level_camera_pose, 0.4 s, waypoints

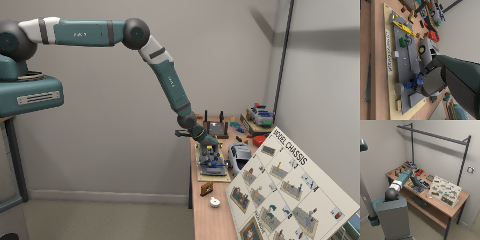R 152 496 924, 18 96 -22, 78 0 63, 10, tips 13 30 124, 16 64 125, 7 46 62. Base. Camera 539, 1 32 95, 100 -3 0
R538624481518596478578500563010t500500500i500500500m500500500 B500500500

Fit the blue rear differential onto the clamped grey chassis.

R537628480516596478579501562000t507537483i507463481
